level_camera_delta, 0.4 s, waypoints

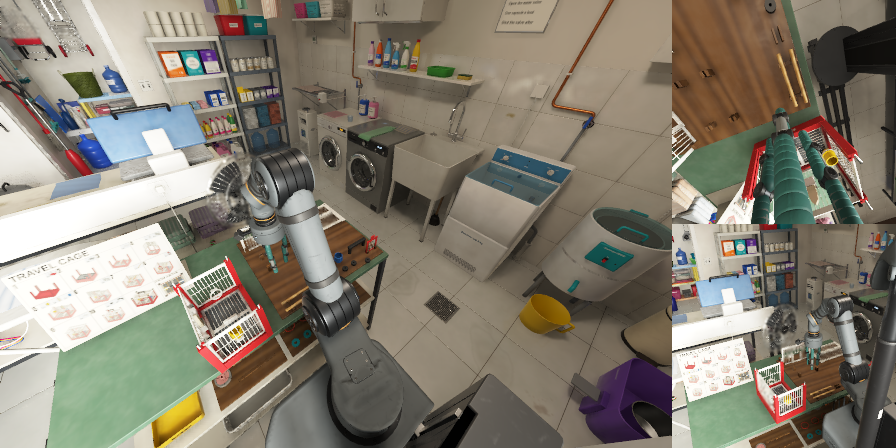R -211 636 513, 0 100 -1, 87 -1 -50, 48. Base. Camera 848, 0 66 75, 100 0 0

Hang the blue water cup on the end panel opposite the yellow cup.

R592548569500554499500 B500500500
